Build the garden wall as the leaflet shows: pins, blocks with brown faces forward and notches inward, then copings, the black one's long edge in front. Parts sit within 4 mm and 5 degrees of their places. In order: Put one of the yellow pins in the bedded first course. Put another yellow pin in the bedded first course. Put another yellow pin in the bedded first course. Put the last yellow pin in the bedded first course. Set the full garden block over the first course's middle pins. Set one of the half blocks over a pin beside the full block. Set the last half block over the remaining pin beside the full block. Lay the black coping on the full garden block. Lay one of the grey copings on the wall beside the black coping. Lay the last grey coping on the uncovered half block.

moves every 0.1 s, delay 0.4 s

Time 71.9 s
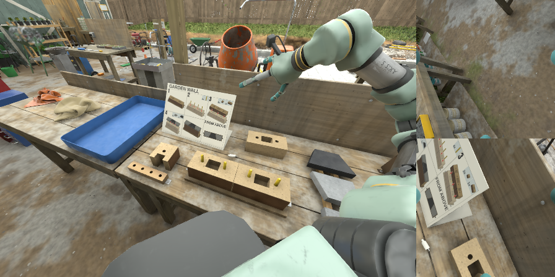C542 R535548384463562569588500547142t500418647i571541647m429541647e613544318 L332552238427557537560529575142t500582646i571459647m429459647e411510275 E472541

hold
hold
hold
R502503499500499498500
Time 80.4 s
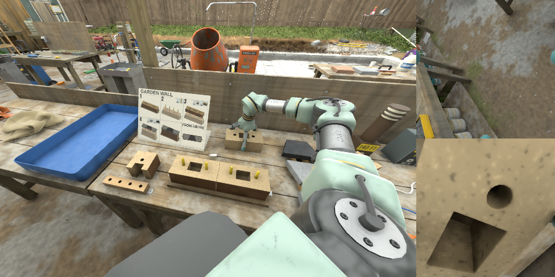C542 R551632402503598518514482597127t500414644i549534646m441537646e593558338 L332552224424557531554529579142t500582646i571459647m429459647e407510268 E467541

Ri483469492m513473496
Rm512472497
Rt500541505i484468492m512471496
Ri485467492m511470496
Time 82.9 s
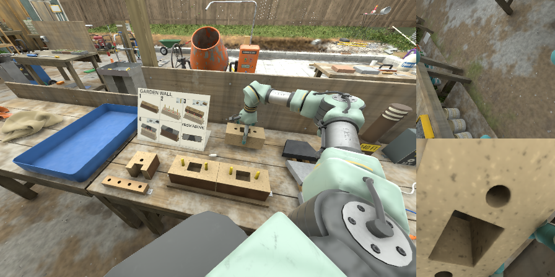C542 R550619400503599517521483596092t500418644i523532644m474532646e594553335 L332552224424557531554529579142t500582646i571459647m429459647e406509266 E467541

R488476478496524504500
R488477478496524505500
R489477478496524504500
R489477478496524504500
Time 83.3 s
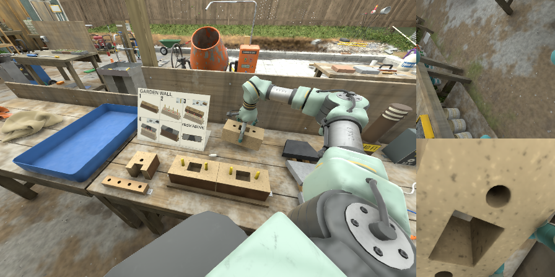C542 R547613394503599514544486589092t500418644i523532644m474532646e595551335 L332552224424557531554529579142t500582646i571459647m429459647e406509266 E467541

R489476478496524504500
R488476479497524504500
R488476478497524504500
R488477479497524504500
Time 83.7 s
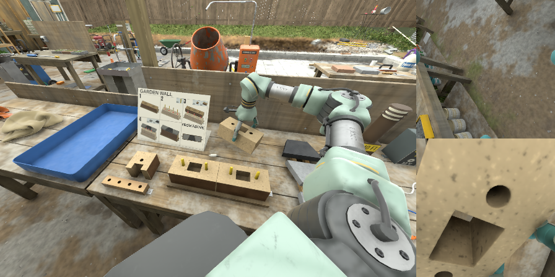C542 R543609388503599511567490573093t500418644i523532644m474532646e595550335 L332552224424557531554529579142t500582646i571459647m429459647e407509266 E467541

R488477478496524504500
R488477478496524504500
R488477478496524503500
R488476478497524503500
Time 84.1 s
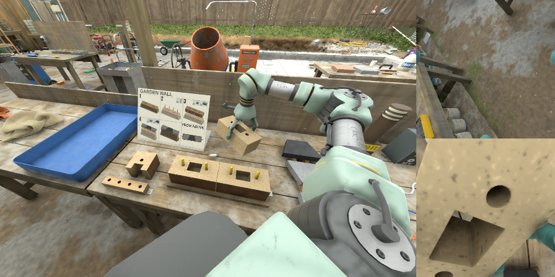C542 R539605381503600508586494551093t500418644i523533644m474532646e595549335 L332552224424557531554529579142t500582646i571459647m429459647e407509266 E467541

R489477479497524503500
R489476479497524503500
R489477479497524503500
R488477478497524503500
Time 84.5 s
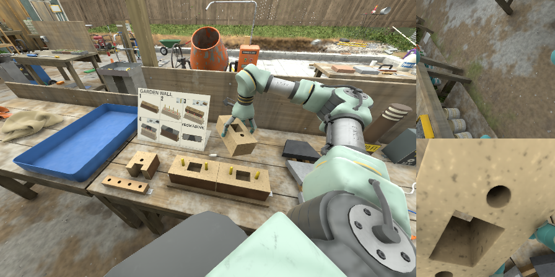C542 R536600375502600503597497525093t500419645i523533644m474532646e594548335 L332552224424557531554529579142t500582646i571459647m429459647e407509266 E467541

R488478478497524503500e498495501
R488479479497524502500e497497502
R489480479498524502500e497497502
R489482479498524502500e497498502
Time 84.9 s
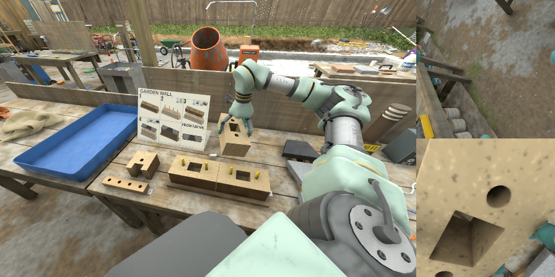C542 R533596369502600500600498501093t500419645i523533644m474532646e593548336 L332552224424557531554529579142t500582646i571459647m429459647e407509266 E467541

R489483479498524501500e498499502
R488484479498524501500e496500503
R488485479497525501500e494501504
R488487479498525501500e496501503
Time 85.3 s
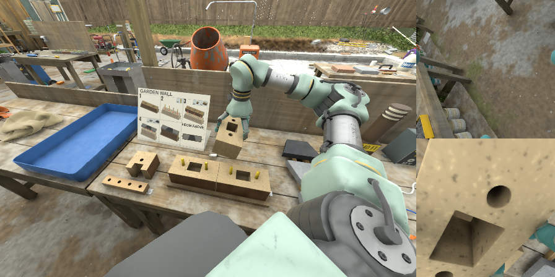C542 R528592362501600496595498469093t500419645i523533644m474532646e592547337 L332552224424557531554529579142t500582646i571459647m429459647e407509266 E467541

R489488479498524501500e494498503
R489488479498524500500
R489488478498524500500
R488488479498524500500
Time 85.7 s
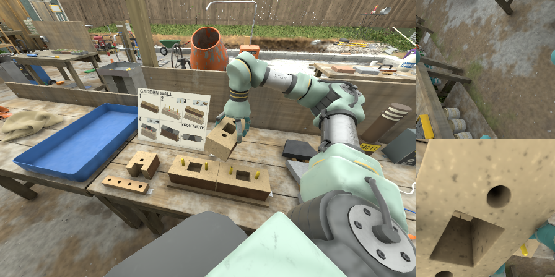C542 R525590356500600493585496447093t500419645i523533644m474532646e590547338 L332552224424557531554529579142t500582646i571459647m429459647e407509266 E467541

R488489479499524500500
R488489479499524500500
R489489479499524500500
R489488479499524499500
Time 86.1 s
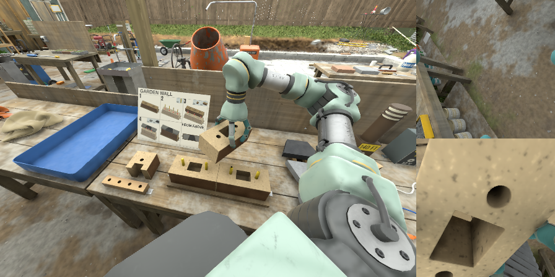C542 R521589349500599489563492423093t500419645i523533644m474532646e587548340 L332552224424557531554529579142t500582646i571459647m429459647e407509267 E467541

R489488479499524499500
R489489479498524498500
R489489479498524498500
R489490480498523498500
